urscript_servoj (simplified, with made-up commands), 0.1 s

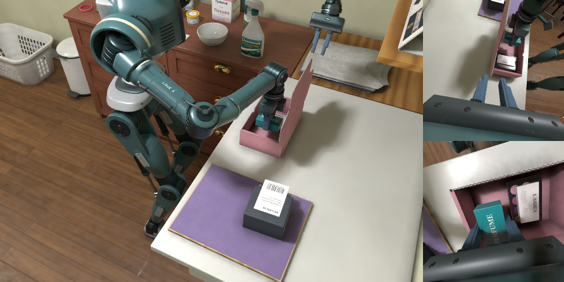R joints 65 22 -75 86 -113 94 -109, 484 -80 91, -1 0 -100, 20 98 -1, 45. L joints 91 26 -89 43 -54 88 -84, 605 152 255, -12 -58 -80, -98 19 0, 24. Torso joints 454. Base. Camera 560 -1064 1027, -19 66 -73, 96 27 -1
right: servoj([1.1361, 0.3885, -1.3043, 1.4978, -1.9731, 1.6353, -1.8940])
right: rq_move(151)
left: servoj([1.5872, 0.4469, -1.5534, 0.7532, -0.9459, 1.5312, -1.4631])
left: rq_move(200)
set_torso([0.454])
set_base([0.000, 0.000, 0.0000])

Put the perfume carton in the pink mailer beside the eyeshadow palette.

right: servoj([1.0835, 0.3767, -1.3427, 1.4418, -2.0197, 1.5527, -1.9188])
right: rq_move(161)
set_base([0.000, 0.000, 0.0003])
